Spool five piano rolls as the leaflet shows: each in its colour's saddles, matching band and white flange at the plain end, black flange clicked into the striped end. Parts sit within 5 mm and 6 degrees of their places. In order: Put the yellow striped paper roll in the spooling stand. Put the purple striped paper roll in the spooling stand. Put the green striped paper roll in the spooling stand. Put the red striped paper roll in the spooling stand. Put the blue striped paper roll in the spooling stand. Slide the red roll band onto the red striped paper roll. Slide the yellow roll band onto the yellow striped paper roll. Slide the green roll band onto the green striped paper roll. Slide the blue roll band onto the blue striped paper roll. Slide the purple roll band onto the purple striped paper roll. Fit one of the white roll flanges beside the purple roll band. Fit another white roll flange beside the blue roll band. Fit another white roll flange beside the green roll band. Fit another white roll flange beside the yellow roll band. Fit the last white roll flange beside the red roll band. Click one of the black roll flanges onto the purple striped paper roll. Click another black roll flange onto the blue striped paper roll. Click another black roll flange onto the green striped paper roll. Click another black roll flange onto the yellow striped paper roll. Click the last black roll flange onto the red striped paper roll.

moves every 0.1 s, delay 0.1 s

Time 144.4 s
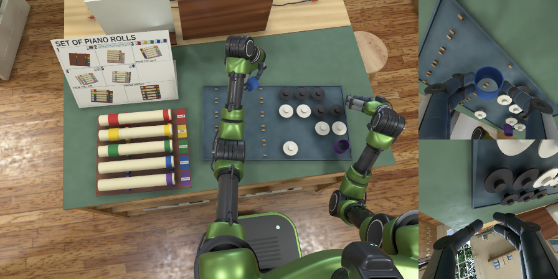C573 R638773378461565565408476469017t500482645i512517647m488516647e629791276 L538764392506598480578508563042t500530645i512470646m488471646e518747314

R413496483502481500500 L408493492494488492500
R413498482502481500500 L409494491496488493500
R413499480502481500500 L409494488497488493500
R414499478501480500500 L410494486498487494500
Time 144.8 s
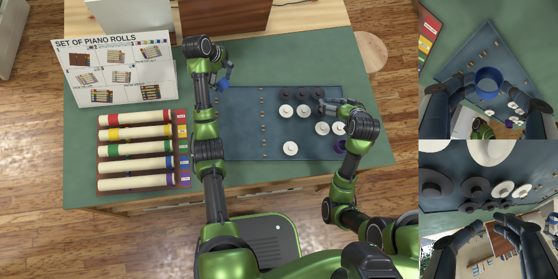C573 R607772373448564557417477449017t500482645i512517647m488516647e621794271 L506762390519595476568505573042t500530645i512470646m488471646e497746314

R415500477501480499500 L410495483498487494500
R416501475501480499500 L411495480499486494500
R416501474501480498500 L412496477499486495500
R416501472501480498500 L413497474500486495500
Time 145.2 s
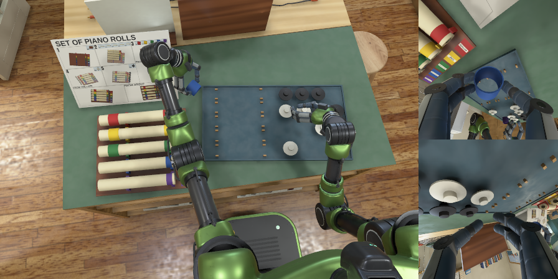C573 R583772366439564547428479434017t500482645i512517647m488516647e617794269 L481761385528593477558502581042t500530645i512470646m488471646e484745311

R417502471501480498500 L415498470500486496500
R417502469501480498500 L416499467500486496500
R418502468501479497500 L418500463500486496500
R418502467501480497500 L419501460500485496500
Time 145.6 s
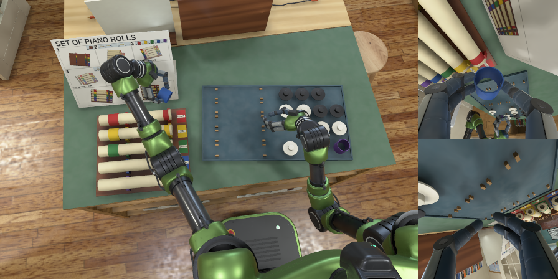C573 R555773357432566533443482420017t500482645i512517647m488516647e611794268 L453761376536592482545500589042t500530645i512470646m488471646e469745304

R419501466501480497500 L421502456500485496500
R419501464501481497500 L423503452500485496500
R420500463502481496500 L426504448499486496500
R421500462502481496500 L429506445499486496500
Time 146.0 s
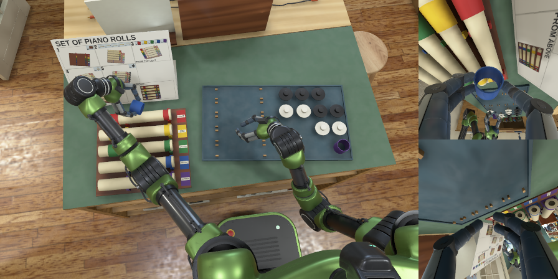C573 R529774346430568519461485409017t500482645i512517647m488516647e603792270 L428762363543590489530498595042t500530645i512470646m488471646e455744295

R421499462501482497500 L432507442499486496500
R421498462501483497500 L435508439499485496500
R420498462500484497500 L438509435499486496500
R421499463499485496500 L442511432499486496500
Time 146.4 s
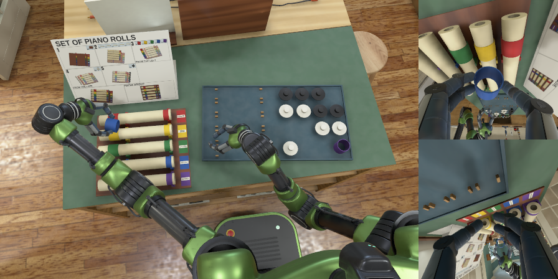C573 R503774334430571506478488403017t500482645i512517647m488516647e592788271 L406764345549587495514498599042t500530645i512470646m488471646e444743283

R428506468498487497500 L446513429499486496500
R439514474497490497500 L450515428498486496500
R458526483 L459520433498488496500
R475533490 L470526442499490496500
